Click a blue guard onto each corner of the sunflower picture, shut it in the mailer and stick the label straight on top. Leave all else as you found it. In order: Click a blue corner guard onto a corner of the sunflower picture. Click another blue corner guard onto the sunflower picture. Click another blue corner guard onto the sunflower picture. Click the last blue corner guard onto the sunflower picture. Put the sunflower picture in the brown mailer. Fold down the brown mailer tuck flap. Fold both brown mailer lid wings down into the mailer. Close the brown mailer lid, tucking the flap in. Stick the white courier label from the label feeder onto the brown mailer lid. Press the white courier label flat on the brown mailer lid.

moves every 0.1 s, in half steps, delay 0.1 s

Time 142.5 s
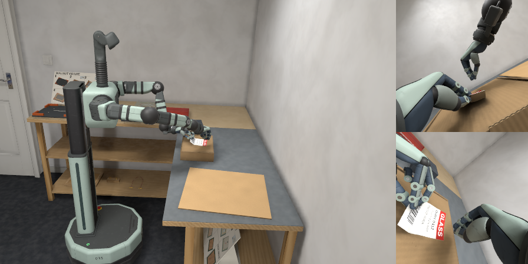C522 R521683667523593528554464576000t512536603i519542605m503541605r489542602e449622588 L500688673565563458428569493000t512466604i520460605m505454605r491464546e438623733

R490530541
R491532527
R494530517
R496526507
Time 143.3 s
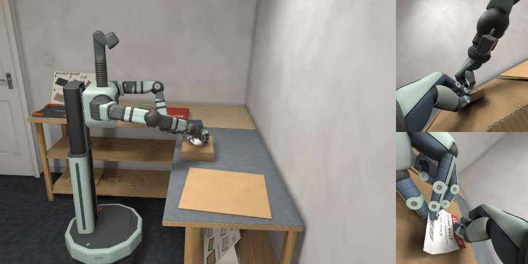C522 R520692673523593528554464576000t512538603i519543606m503541605r489542602e450628594 L500688673564564457428569493000t514466604i520459605m505455603r491464546e438623733

Rt505529484i497480490m501491495
Rm501491495
hold
Rt506520488i499486492m502493496
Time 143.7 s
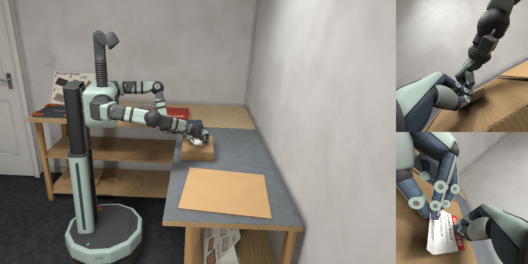C522 R520693673523593528554464576000t511542602i518539604m504542605r489542602e450628594 L500688673564564457428569493000t514466604i520458605m505455604r491464546e438623733

Rt505522486i498485492m500491495 Lt503489496i498507497
Rt506524485i498484491m500490495
Rt506524485 Lt502492497i498505498m500501499
Lt500497499i499501500m500501500
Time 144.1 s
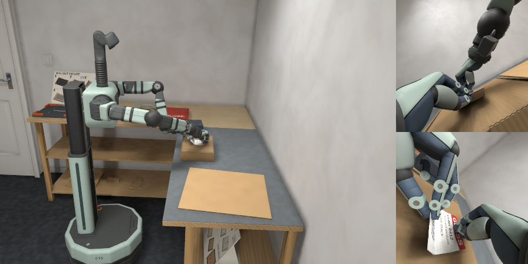C522 R520693673523593528554464576000t511543601i518539604m502541604r489542602e450628594 L500688674564564457428569493000t514466604i521459605m505456604r491464546e438623733

Rt505516491i498488494m502494497 Lt499500500i500499500m500499500
Rt503508495i500493497m502496498 Lt500501500i500498501
Rt501500499i500498499m501498499 L496500501m500498500
Rt500494502i500502501m501500501 Lt501501500i500498501m500498500
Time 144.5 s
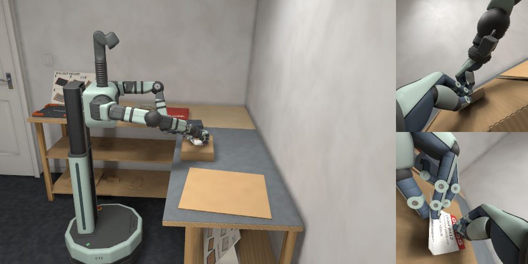C522 R520693673523593528554464576000t512543601i520539604m503541605r489542602e450628594 L500688673564564457428569493000t513468605i520458606m505455604r491464546e438623733

Rt499496501i499502501m500499500 Lt501503499i500496500m500496500
Lt500507500i500490501m500493501r500501503
Rt499498500 Lt499512500i500487500m500490501r500502505
Lt499512500r500502506
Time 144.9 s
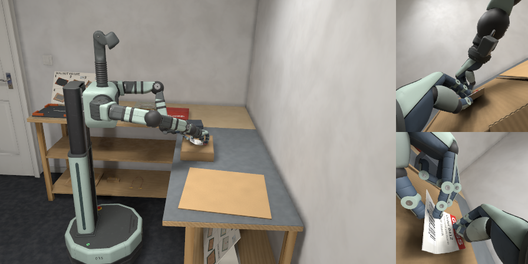C522 R520693673523593528554464576000t512540602i520541605m503541605r489542602e450628594 L500688673564564457428569493013t513474604i520450606m505448605r491465549e438623733

Rt499498500m500500501 Lt499510499m500496500r500502505
Rm500500501 Li500498499r500501504
Rt499498500 Lr500500503
Rt499498500i501500500m500501500 L491498502
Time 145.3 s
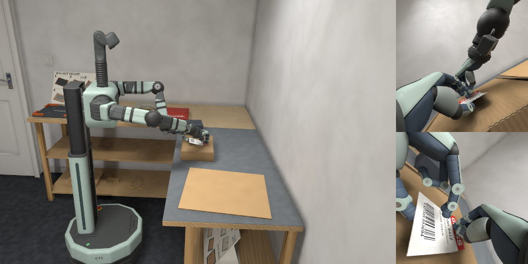C522 R520693673523593528554464576000t512539601i520541605m503540605r489542602e450628594 L500688673565564458428569493025t512482603i520444605m505444605r491467554e438623733

L487498501t500501500
Rt498498500i501501500 L482498500t500496501
L473498500t500494501
L464498503
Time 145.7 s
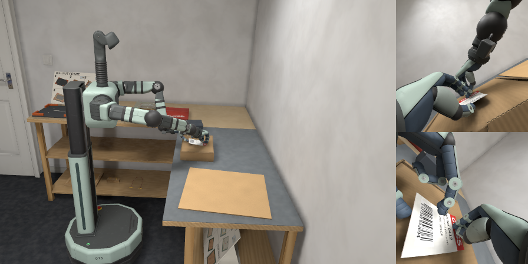C522 R520693673523593528554464576000t511539601i520540605m503541604r489542602e450628594 L497688673564564457428569493024t512481604i520444605m505444605r491466555e438622732

L461496509502502500500
Rt498498500 L458488527507506506500
L458478551514510512500t500499500
L460468579523516516500
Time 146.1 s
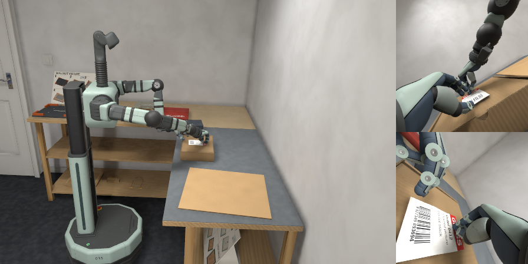C522 R520693673523593528554464576000t511539601i520539605m503541604r489542602e450628594 L489686679560569459425566499021t512477604i520444605m505444605r491466555e437615733

R495502497t498498500i501503501m499501501 L459466597530520520500
R485502492 L459470607534522521500
R476502488 L458474609536524519500
R468504488 L459472607539524516500
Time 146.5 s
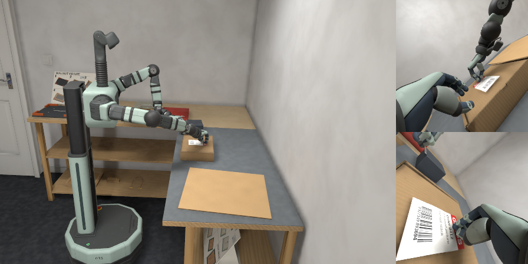C522 R518693672523593528554464576000t510538600i520540605m502543606r489542602e450628592 L480680701544584469418552526020t513477604i520444605m505444605r491466555e426592745

R463504491 L459470605540522512500
R458504494t500504499i500499500m501497499 L459470605539522510500
R460504496t501515493i499491497m501493497 L459470605539522508500
R459506498t503525486i498485493m502490495 L459470605540524506500
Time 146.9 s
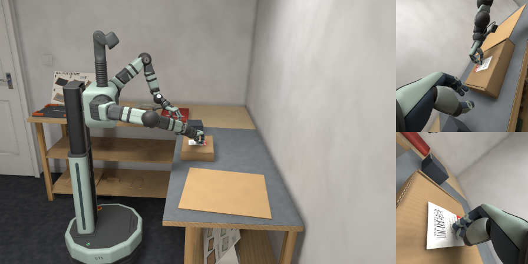C522 R510693671523593528554464576000t510539600i521539605m502543606r489542602e448626587 L472674724534593488422535551020t513477604i520444605m505444605r491466555e412577749

R459506498t501518491i496489495m502491495 L460470601541522502500
R461506499t500503499i500499500m502494497 L466474586535518500500
R467506502t499492504i504503501m502497498e495508488 L471480567527514500500
R472506503t499488506i505506502m502498499 L484490537516510500500
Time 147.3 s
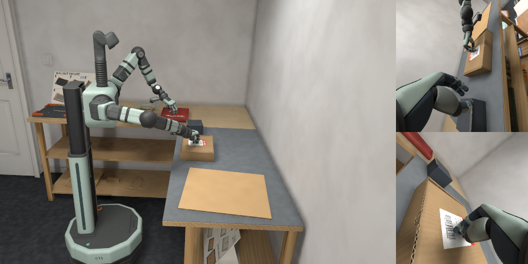C522 R503693672523593528554464576000t510548596i518536603m501542605r489542602e447626584 L465669744533594507430519568020t513477604i520444605m505444605r491466555e403570749

R476506506t498488506 L495496513
R484504513i502505501
R493504519
R505504520
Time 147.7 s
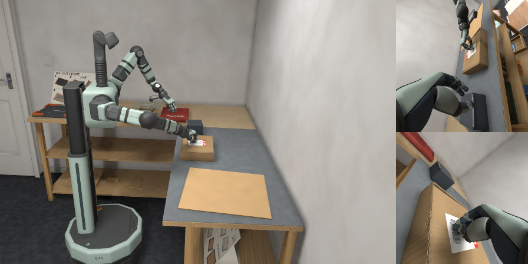C522 R501693674523593528555464576000t512545599i520539604m503541605r489542602e447626584 L464668745533594509431517570020t513477604i520444605m505444605r491466555e402569749

R519502515t496491504
R533502508
R541502502
R544502499i501502501
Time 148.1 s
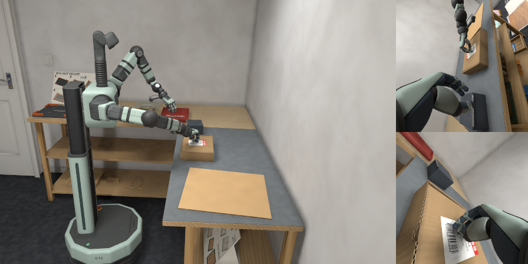C522 R507693676523593528554464576000t512545599i520540604m503541605r489542602e449627589 L464668746533594509431517570020t513477604i520444605m505444605r491466555e402569749

R544502497
R543502494t495491503
R538502495
R533502492
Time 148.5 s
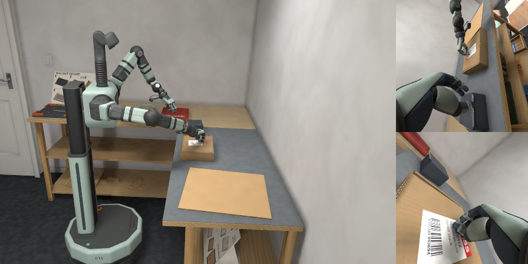C522 R516693676523593528554464576000t512544599i521541604m503541605r489542602e450627594 L464668746533594509431517570020t513477604i520444605m505444605r491466555e402569749

R525502490
R519502488
R513500489
R505486489
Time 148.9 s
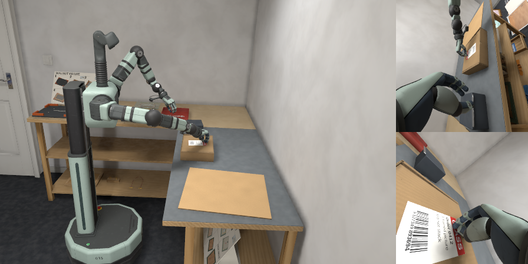C522 R520693675523593528554464576000t512544599i521541604m503541605r489542602e451628596 L464668746533594509431517570020t513477604i520444605m505444605r491466555e402569749

R499468489
R496450493e496480484
R494446492e495476486
R493464494e498484493
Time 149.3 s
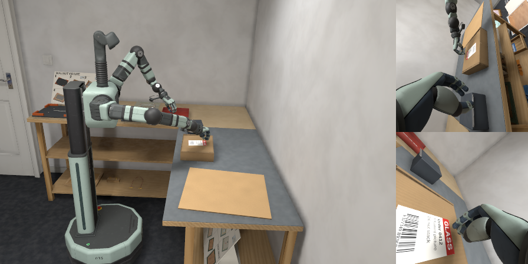C522 R520685673523593528554464576000t512544599i521541604m503541605r489542602e450623593 L464668746533594509431517570020t513477604i520444605m505444605r491466555e402569749

R497484497
hold
hold
hold
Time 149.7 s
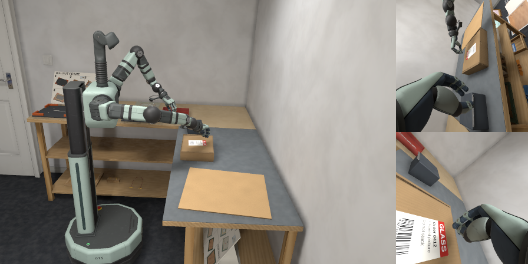C522 R520683673523593528554464576000t512544600i521541604m503541605r489542602e450622592 L464668746533594509431517570020t513477604i520444605m505444605r491466555e402569749

hold
L497498497
L497498495
hold
hold
